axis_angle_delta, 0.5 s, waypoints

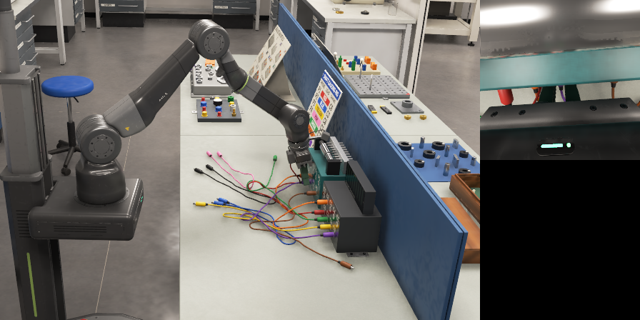R 699 151 897, 23 2 -97, 7 -100 0, 13. Base. Camera 421 -1662 1786, 3 91 -41, 100 -2 3

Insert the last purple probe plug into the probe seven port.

position: 0.6 0.0 0.0; rotation: -0.81 0.36 -0.46 0.5; gripper: 0.0
base: 0.0 0.0 0.0
